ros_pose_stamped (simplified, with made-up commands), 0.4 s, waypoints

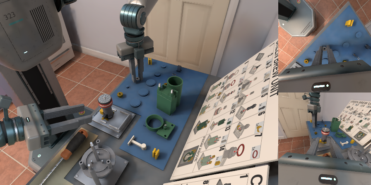R 454 -148 83, 39 85 -35, 91 -42 0, 46. L 475 139 19, 0 0 -100, 59 81 0, 19. Camera 808 -386 538, -38 61 -70, 87 49 -4
right_pose: {position: {x: 0.4543, y: -0.1479, z: 0.0833}, orientation: {x: -0.690, y: -0.443, z: -0.482, w: 0.308}}
right_gripper: {position: 0.0457}
left_pose: {position: {x: 0.4749, y: 0.1389, z: 0.0194}, orientation: {x: 0.309, y: 0.951, z: 0.001, w: 0.000}}
left_gripper: {position: 0.0187}

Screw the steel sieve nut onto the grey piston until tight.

right_pose: {position: {x: 0.4764, y: -0.1005, z: 0.0642}, orientation: {x: -0.688, y: -0.443, z: -0.485, w: 0.309}}
left_pose: {position: {x: 0.4767, y: 0.0958, z: 0.0649}, orientation: {x: 0.137, y: 0.991, z: 0.001, w: 0.000}}
left_gripper: {position: 0.0087}
